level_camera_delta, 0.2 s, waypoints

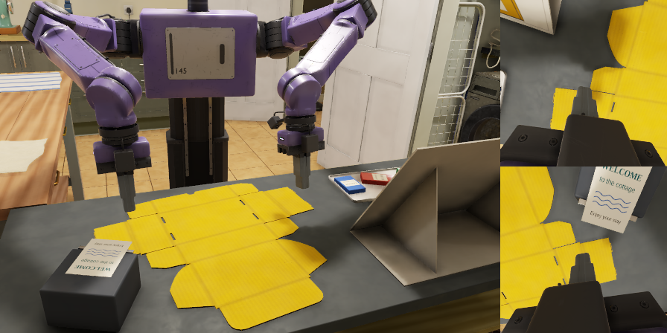R -220 400 682, 6 99 -12, -93 1 -38, 0. L 131 421 833, 9 98 -18, -89 0 -45, 0. Base. Camera 521, 1 42 91, 100 -3 0

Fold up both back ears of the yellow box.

R514547472494494499500 L503527492500500500500 B500500500
